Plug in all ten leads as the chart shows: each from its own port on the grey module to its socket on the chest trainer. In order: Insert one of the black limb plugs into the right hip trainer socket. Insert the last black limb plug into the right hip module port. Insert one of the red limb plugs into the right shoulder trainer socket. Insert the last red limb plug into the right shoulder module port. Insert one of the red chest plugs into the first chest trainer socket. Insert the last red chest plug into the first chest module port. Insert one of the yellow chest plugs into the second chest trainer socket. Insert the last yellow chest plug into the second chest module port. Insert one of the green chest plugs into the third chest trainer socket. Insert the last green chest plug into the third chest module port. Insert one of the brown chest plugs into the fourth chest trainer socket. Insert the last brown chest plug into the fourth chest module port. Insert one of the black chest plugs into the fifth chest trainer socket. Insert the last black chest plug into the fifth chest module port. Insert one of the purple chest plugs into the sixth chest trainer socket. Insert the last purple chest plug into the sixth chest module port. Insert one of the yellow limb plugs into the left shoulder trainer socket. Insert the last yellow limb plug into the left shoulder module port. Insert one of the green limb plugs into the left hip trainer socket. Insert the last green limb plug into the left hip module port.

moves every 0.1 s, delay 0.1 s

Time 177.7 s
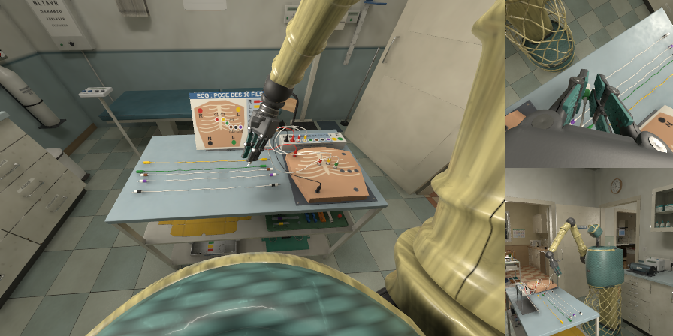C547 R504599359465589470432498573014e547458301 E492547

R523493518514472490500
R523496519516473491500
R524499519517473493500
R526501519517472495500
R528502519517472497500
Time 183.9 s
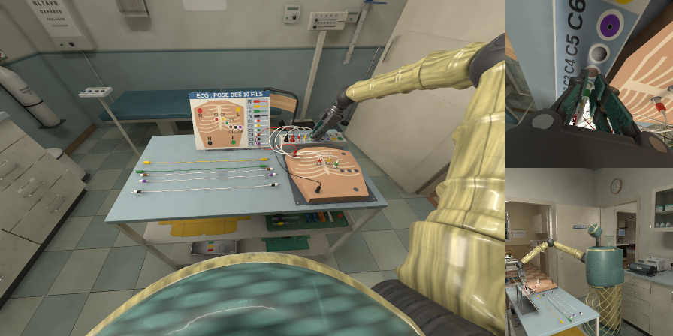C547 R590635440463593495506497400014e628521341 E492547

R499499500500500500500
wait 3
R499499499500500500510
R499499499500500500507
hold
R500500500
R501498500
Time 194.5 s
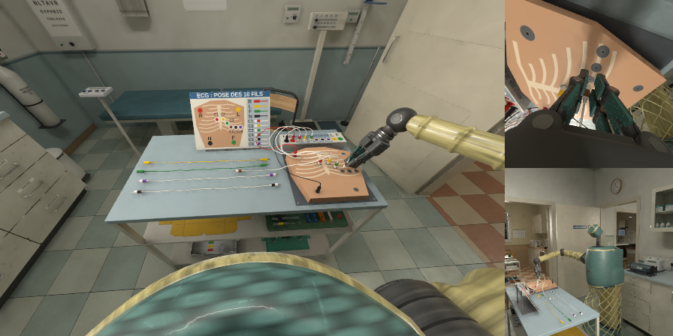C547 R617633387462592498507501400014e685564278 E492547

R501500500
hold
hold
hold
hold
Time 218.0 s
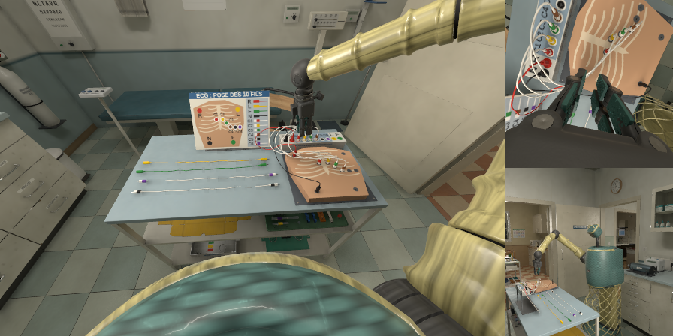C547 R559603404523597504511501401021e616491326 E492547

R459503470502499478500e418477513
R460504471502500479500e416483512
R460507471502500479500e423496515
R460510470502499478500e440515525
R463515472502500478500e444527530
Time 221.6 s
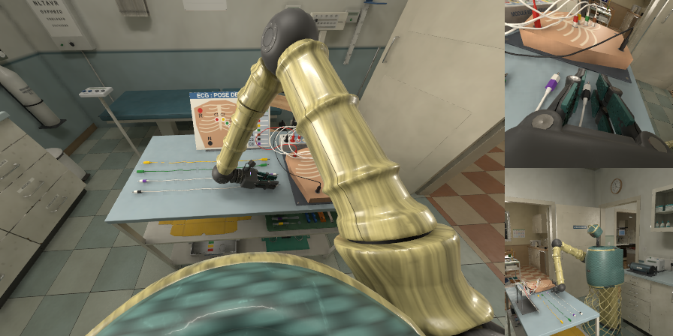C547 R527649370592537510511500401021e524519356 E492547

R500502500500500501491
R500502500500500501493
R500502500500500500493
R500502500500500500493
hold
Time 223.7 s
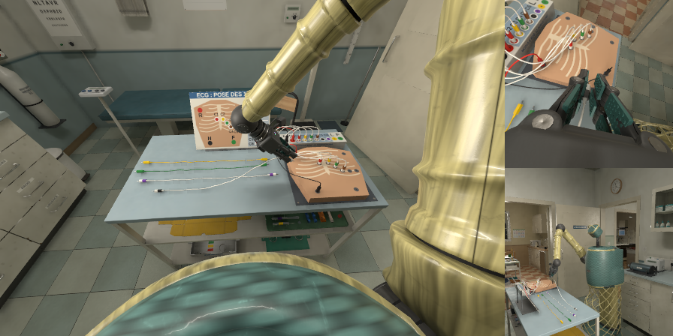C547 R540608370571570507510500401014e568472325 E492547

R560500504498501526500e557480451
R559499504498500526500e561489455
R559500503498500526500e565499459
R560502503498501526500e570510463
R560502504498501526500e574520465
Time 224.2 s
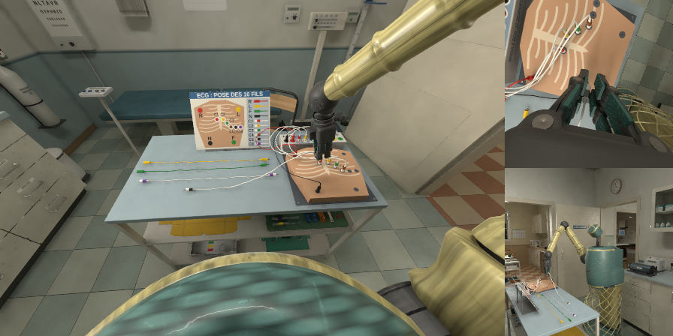C547 R575608372523597502509500400014e602464300 E492547

R560503504498501526500e573528468
R559504503498500525500e567533472
R557503504498500522500e556534478
R555503506499500518500e537526488
R548502509499500512500e515514501
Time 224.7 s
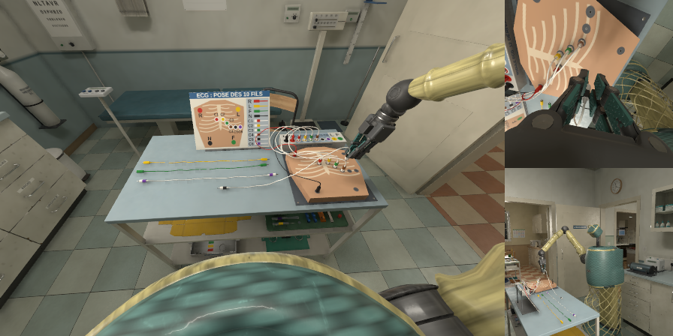C547 R607609375474597499507501400014e640480283 E492547

R537500513499500506500e503507511
R521501517500500502500e500507515
R507504518
R499516514
R498529511
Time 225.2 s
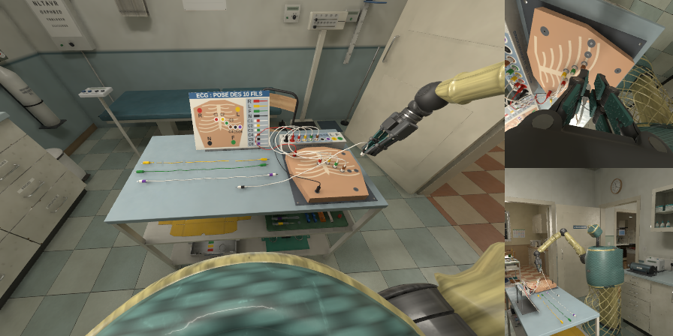C547 R625611383462592498507501400014e645486287 E492547

R499539507
R500541503
R499533500
R498523499
R498513499
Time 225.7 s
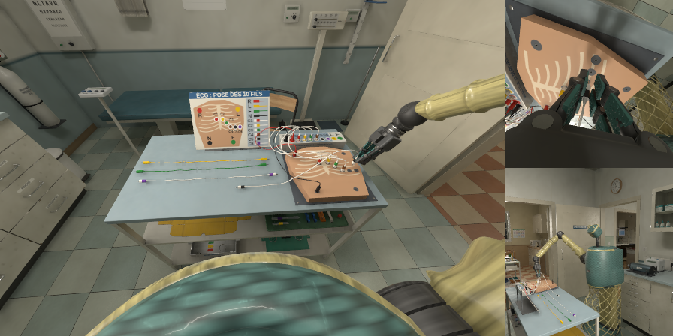C547 R624629386462593498507501400014e648496297 E492547

hold
R499500500
hold
hold
hold
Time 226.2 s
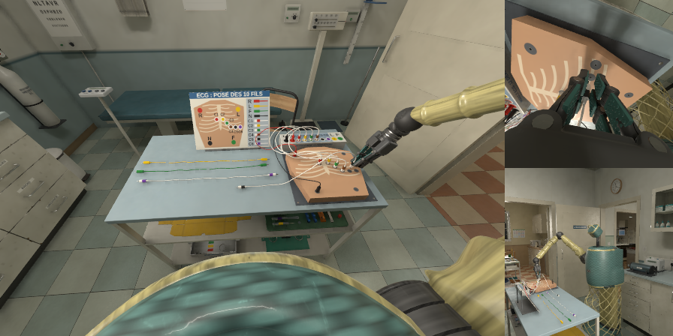C547 R624633386462593499507501400014e650498299 E492547

hold
R499499499
hold
R499499500
R499499500
hold
R499500499
R500503498499500501500
R501507497
R501508498
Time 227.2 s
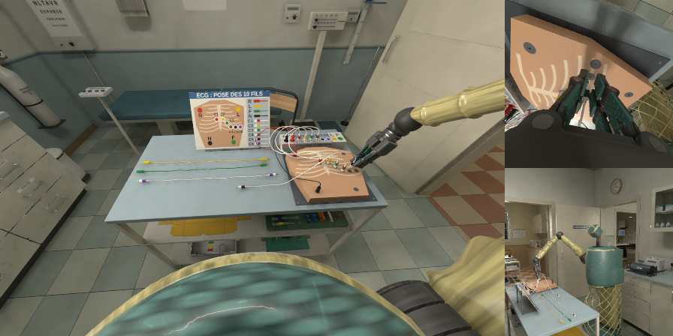C547 R624633386462592498507501400014e650498299 E492547

R501507499
R500506500
R499505500
hold
hold
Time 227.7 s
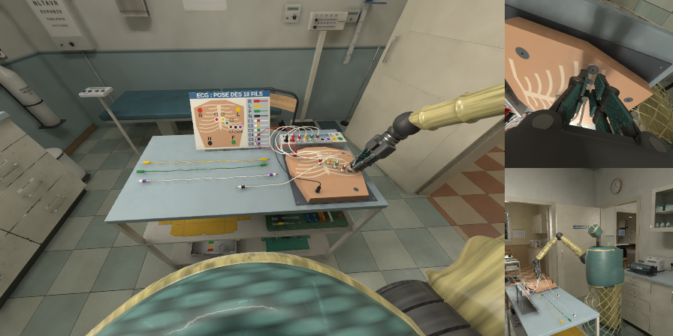C547 R625637386462592498507500400014e651501301 E492547

R499502499
R499504499
R499507499
R499507499
R499509499
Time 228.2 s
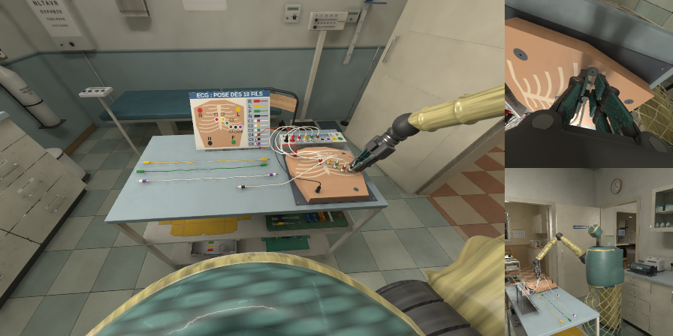C547 R625638386461592498507501400014e652502301 E492547

R499510499
R500510500
R500508499500500500500
R500507499
R500505499
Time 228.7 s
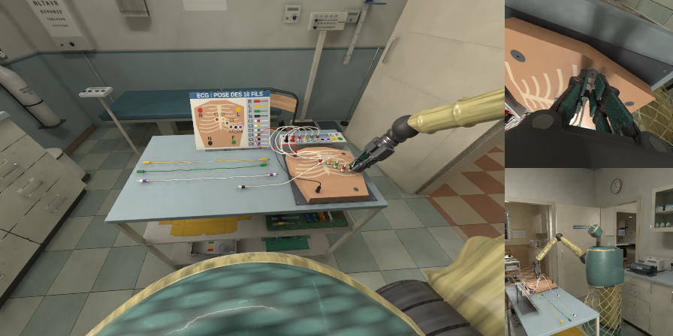C547 R625640386460591498507501400014e654504301 E492547

R499502500
R499499500
R499498500500500498500
R499497499
hold
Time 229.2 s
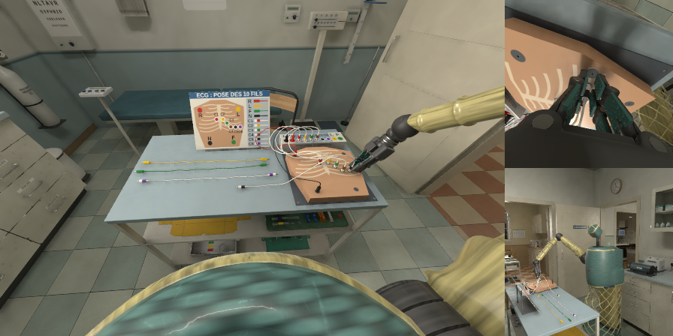C547 R625639385461592498507501400014e652502301 E492547

hold
R499499500
hold
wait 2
R500499499500500500510
R500499499500500500507
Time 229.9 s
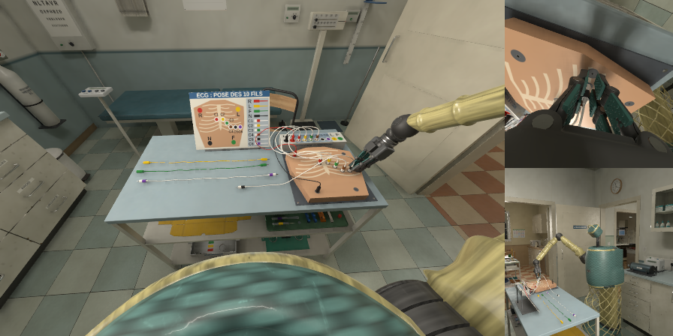C547 R625639385462592498507501400014e652502301 E492547

hold
hold
R500496500
R502486500
R505474500
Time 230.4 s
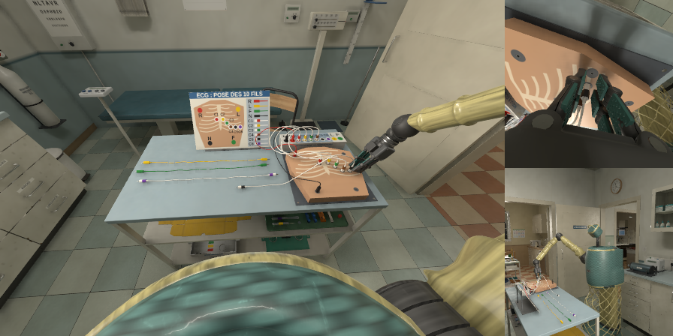C547 R625639385462592498507501400021e652502301 E492547

R507461501500500499500
R505451500500502496500
R494445499500507491500
R480449498499513487500e447445490
R464464496498520484500e440449498
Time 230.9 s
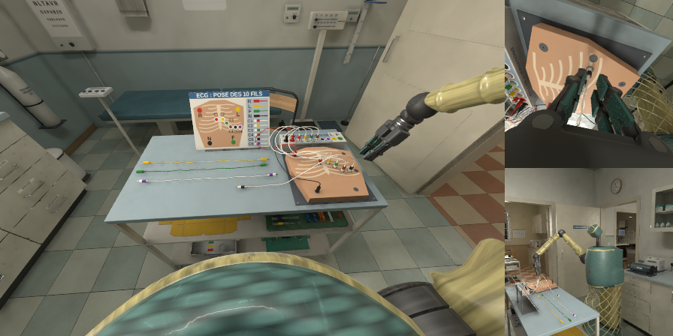C547 R627620385465594499504501400021e643487292 E492547

R455479496497526483500e439459505
R456490496495528484500e441470513
R462496496494528486500e444479518
R468500497494528488500e437482523
R468501497493529490500
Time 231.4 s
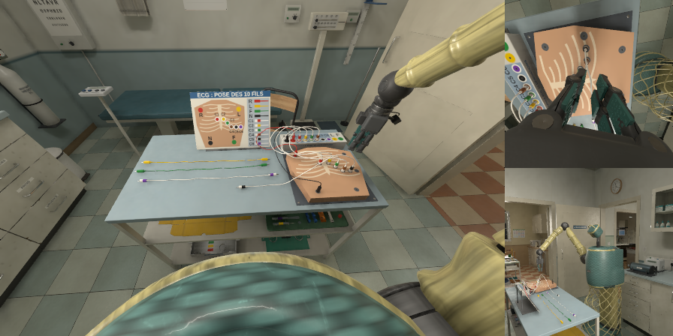C547 R609606383495600502461500408021e611466296 E492547

R463499497491529490500
R461498497489529490500
R464500497489529492500
R467502497488529493500e452511525
R468502497487529495500e466514524
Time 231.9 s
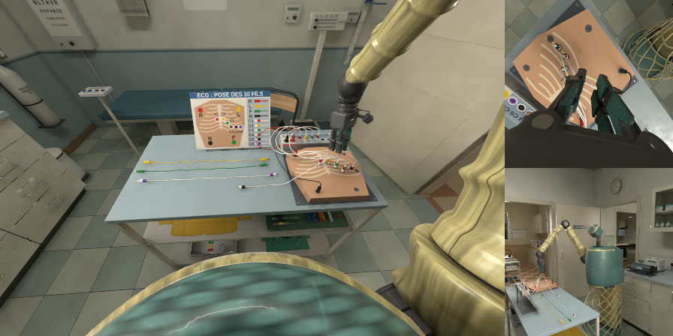C547 R588606381512598482416500446021e571463311 E492547

R466501497487529496500e473516524
R466501497486529498500e478517524
R468502497485529499500e486518524
R470502497486530501500e495517522
R471503496486530503500
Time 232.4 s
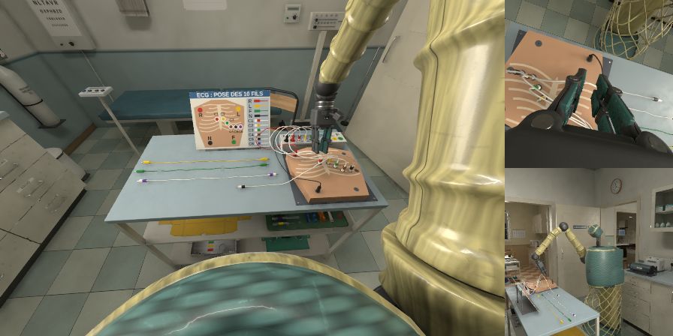C547 R570607379501589454400501499021e554471323 E492547

R471503495486529504500
R472503495487529506500
R473503495488530507500
R474504493488530509500
R474504492489530510500
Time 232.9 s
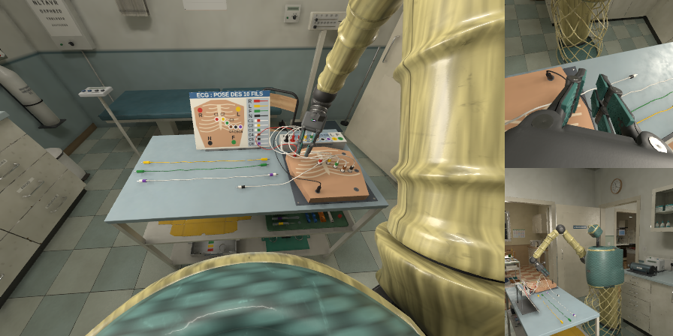C547 R553609377466574442415501552021e557478331 E492547

R475504492491530511500e530502501
R475505491492530512500e533501499
R474507491494531513500e537502497
R472510490495531513500
R468514489497530513500
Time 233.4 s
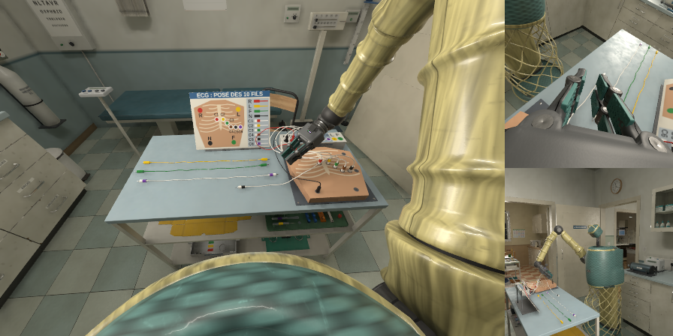C547 R539613372425554462455501589021e572480333 E492547

R461520489498527512500e540515506
R455528489499522510500e530525516
R452535492500514506500e513532526
R455538495501506502500e498535531
R461537497e489534531
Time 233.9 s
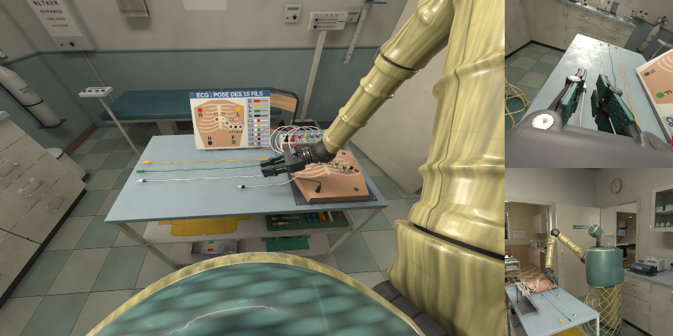C547 R516626366407537496496501600021e587490340 E492547

R468533498501501500500e488532527
R477525500e490525519
R486516500
R494507500
hold
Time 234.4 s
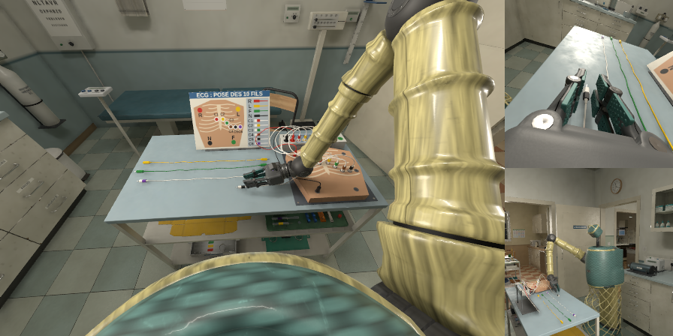C547 R501642365407537497497501600021e581505352 E492547

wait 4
R500500500
hold
hold
R499502500500498500500
R498504501500495500500
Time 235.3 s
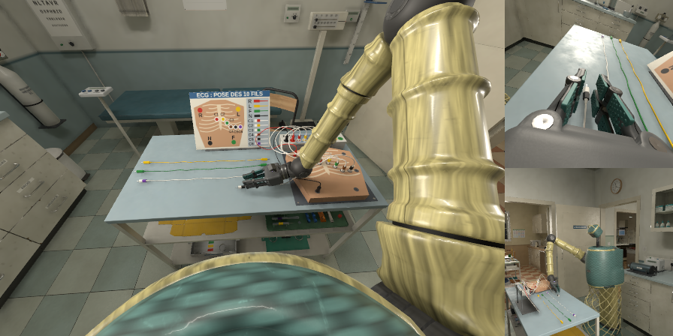C547 R500643365407537498498501600021e581506353 E492547

R497506502501494499500
R497506502501494499500
R496506500500496500500
R495507501500498500500
R494507501
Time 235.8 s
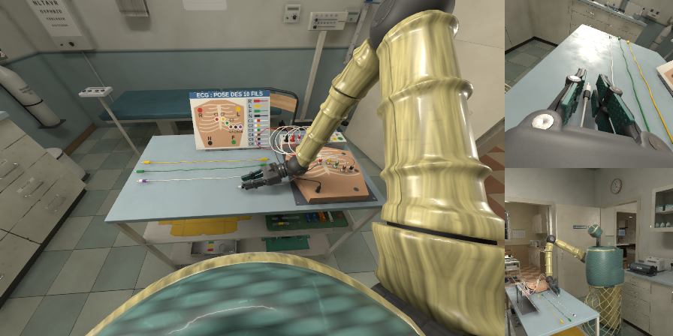C547 R499646366408538489488500599021e577508355 E492547

R494507500
R495507500
R497507500
R498504500
R499503500500500500479
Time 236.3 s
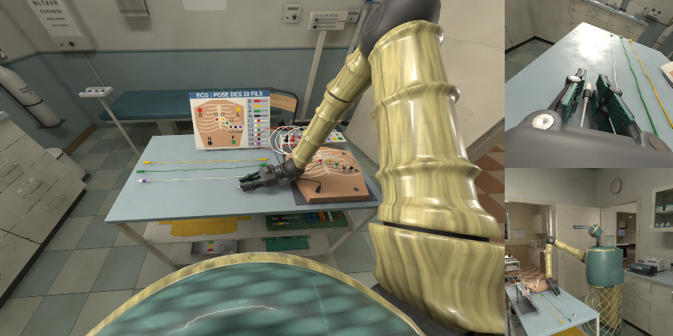C547 R496650366408537488488500599021e575512357 E492547

hold
hold
hold
hold
hold
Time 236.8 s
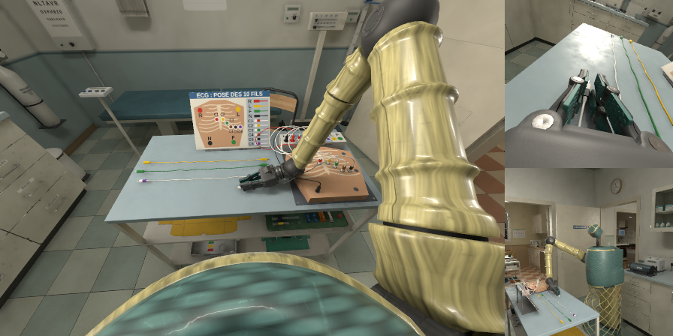C547 R496650366408537488487501599014e575512358 E492547

hold
R500494503e497492496
R503484505e498483491
R506470505501500499500e500471483
R508461505501500497500e504462475
R508452506501499492500e517452463
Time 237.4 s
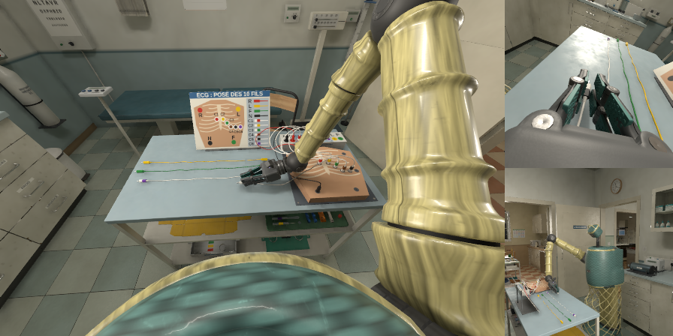C547 R498641368408538489488499599014e575505353 E492547

R508447507501498486500e524445452
R509446508503493480500e502440446
R509449509505487475500e471442446
R509456511506482475500e450452453
R512464512507478477500e437465463
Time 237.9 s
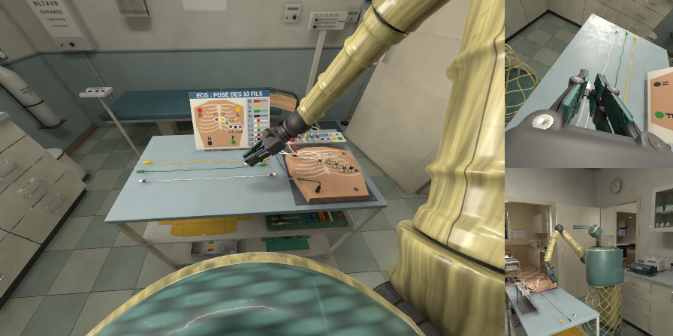C547 R503613372428567482475499597014e576476328 E492547

R515472512508475480500
R517478512508473482500
R518483512509472484500
R519485513511472486500
R521488512512472488500
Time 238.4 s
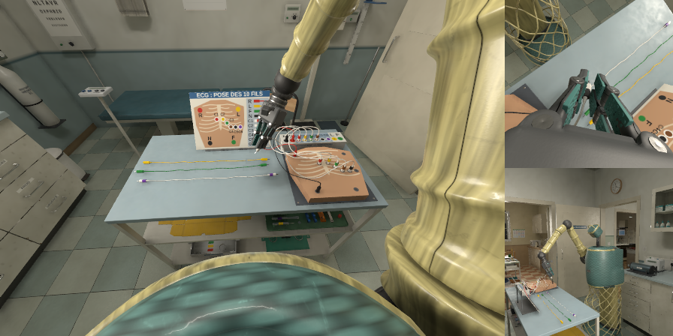C547 R512600378463588471437499577014e549464313 E492547

R523491512513472489500
R525494513515473490500
R526496514516472492500
R527498514516472494500
R529500514517472495500
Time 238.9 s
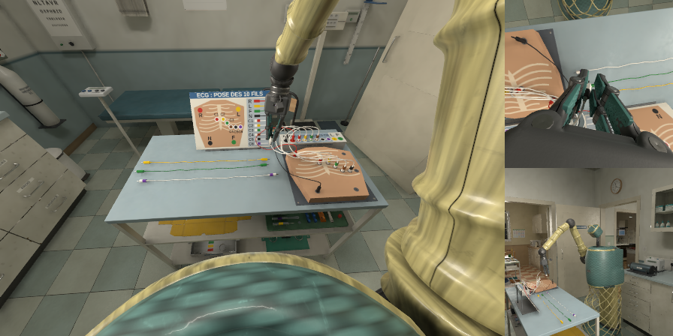C547 R526595386494599487405499530014e542460305 E492547

R530502514518472497500
R530501515518473499500
R531502516517473501500
R532502517516472503500
R533503518515471504500e568505500
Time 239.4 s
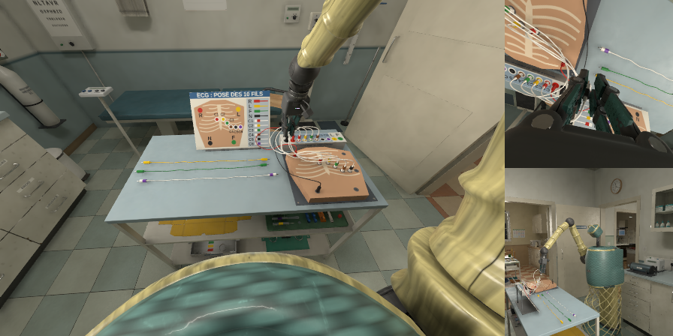C547 R542595395495598517402499479014e559456300 E492547

R534502519513470505500e568511502
R534501521509469505500e572518506
R535501523506469504500e573525510
R536501525504469503500e572533512
R535500526502468502500e569540514
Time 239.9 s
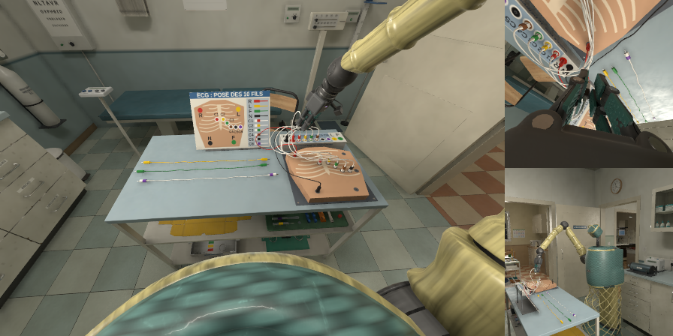C547 R560595407474593525430500429014e597464303 E492547

R534499526501468501500e561543517
R535499527500468500500
R538498530500469500500
R541499533500470500500
R545500535500475500500e514538529
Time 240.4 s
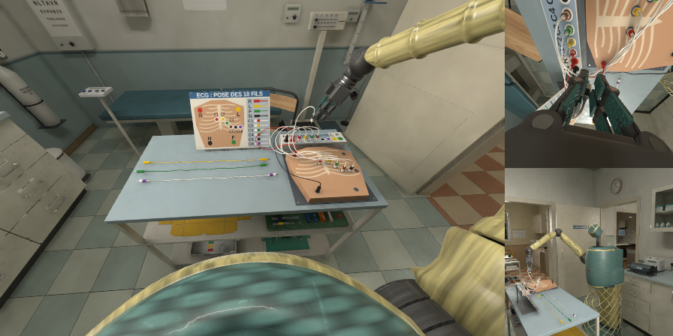C547 R580595422462592506484499401014e628487313 E492547

R547503536500483500500e504532528
R544514533501491500500e502531527
R540528528e503532525
R529543520e504532523
R516552512
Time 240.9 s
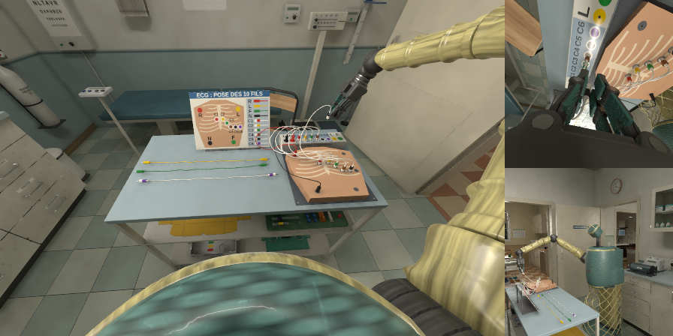C547 R604603440461592497507499400014e633507328 E492547

R505551506
R499543501501500499500
R498532499
R498522499
R498511500
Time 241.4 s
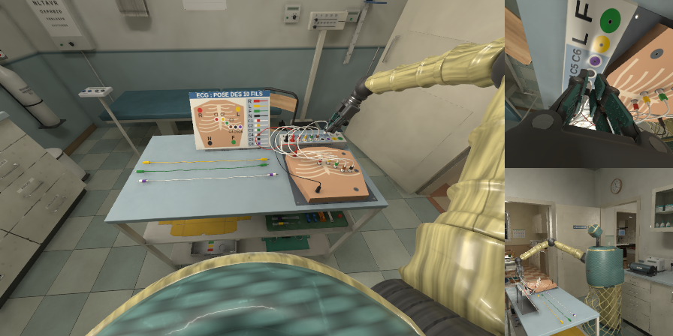C547 R607625442462592497507500400014e634520336 E492547

hold
hold
hold
R499500499
hold
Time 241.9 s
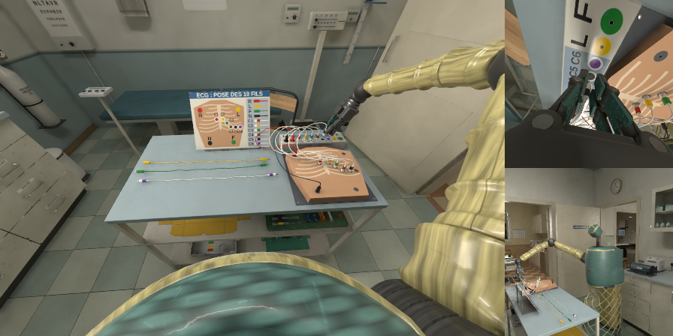C547 R607628442462593497507500400014e634521337 E492547

R499501499
R499504498
R499507497
R500508498
R500507499
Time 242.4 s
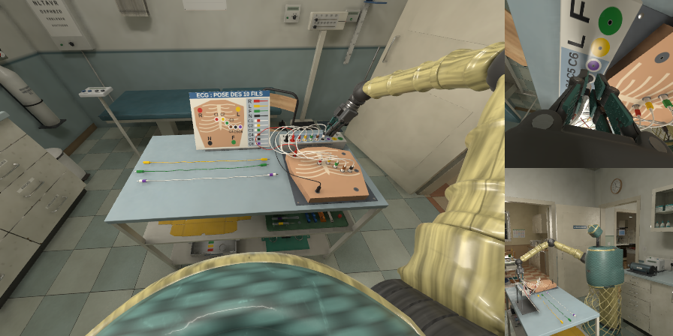C547 R607630442462593497507500400014e634522337 E492547

R499506500
R499507500
hold
hold
R499503500
R499498500
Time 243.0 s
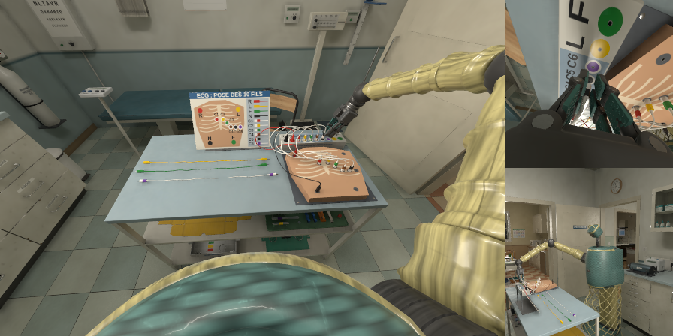C547 R607631442461592497507500400014e635523337 E492547

R499494502
R499490503
R499491502
hold
hold
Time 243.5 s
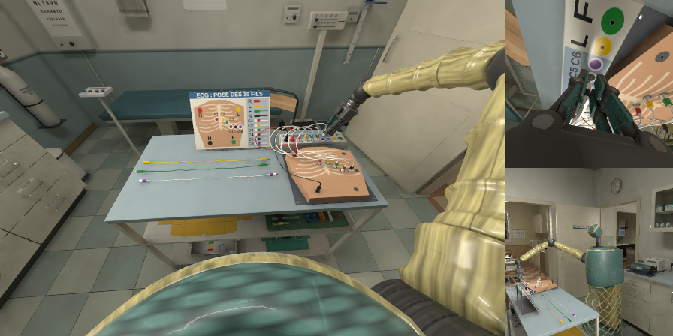C547 R606629443462593497507500400014e634521337 E492547

hold
R500503498
R500506496
R500508497
R500507499
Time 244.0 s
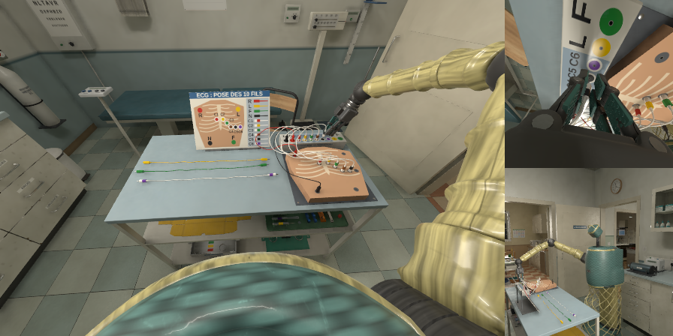C547 R607630442462593497507500400014e634522337 E492547

R499506499
R499507499
hold
hold
hold
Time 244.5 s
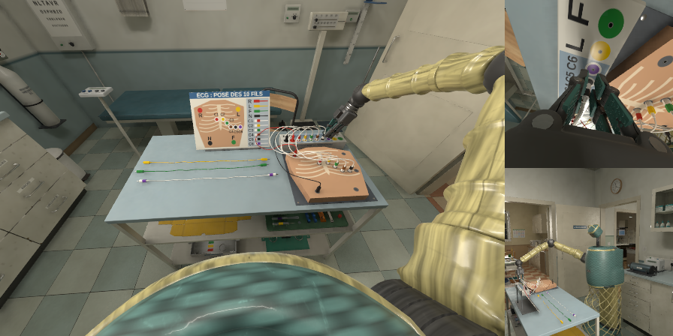C547 R607633442462592498507500400014e634523337 E492547

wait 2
R499503499
R499505500
R500507500
R500509500
R500511499
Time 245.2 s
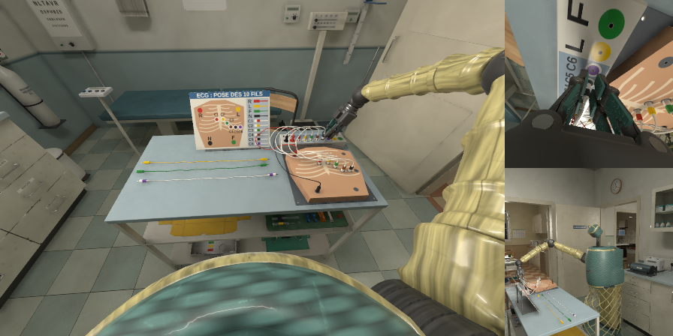C547 R607634442461592497507500400014e634524338 E492547

R500512499500500500500
hold
hold
R500505500
R499502500
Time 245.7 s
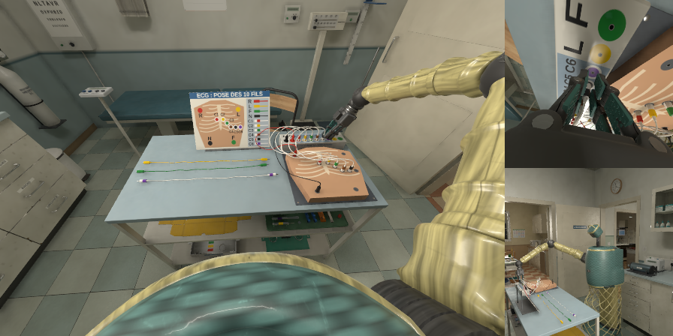C547 R607635442460592498507501400014e635526338 E492547

R499500500
R499499500
R499498500
R499498500500501499500
hold
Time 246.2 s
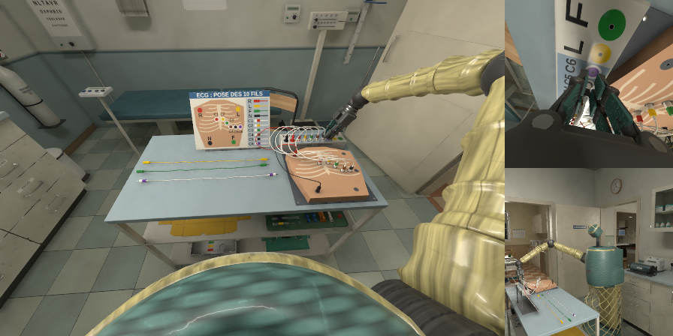C547 R607635442461592497507500400014e635525338 E492547

hold
hold
R500499500500500500510
R500498500500500500507
hold
hold
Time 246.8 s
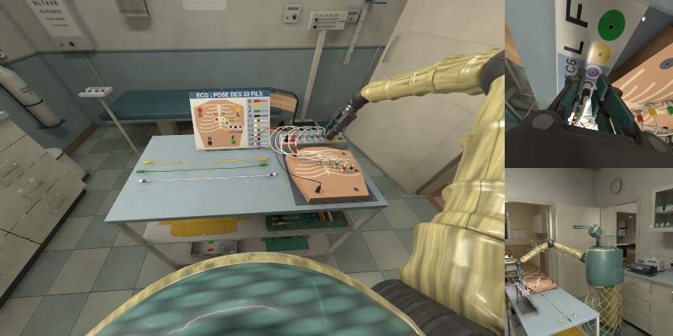C547 R607635442462592497506500400024e634524338 E492547

R500499499
R501490499
R503479500
R507464500
R508452499
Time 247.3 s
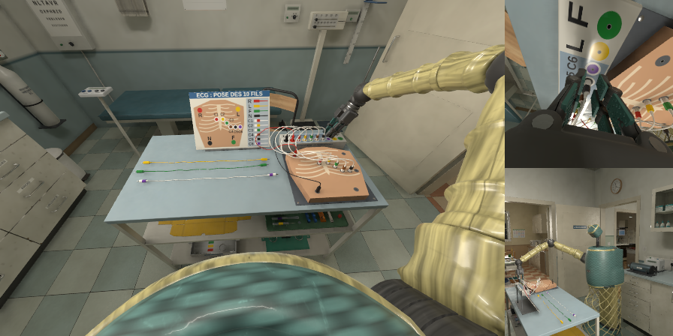C547 R608630442462592497506500400021e634522336 E492547

R501444495500499500500
R491444489
R473457480500498497500
R456473472500498493500
R446487469500498488500
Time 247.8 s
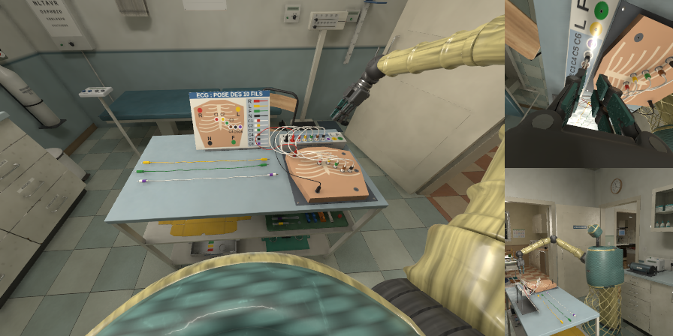C547 R605604437463593498507500400021e634507327 E492547

R443495469501497482500
R444499469501497477500e447456496
R444499470502498473500e452467498
R446499470503498472500e453475502
R446500471503498473500e451481507
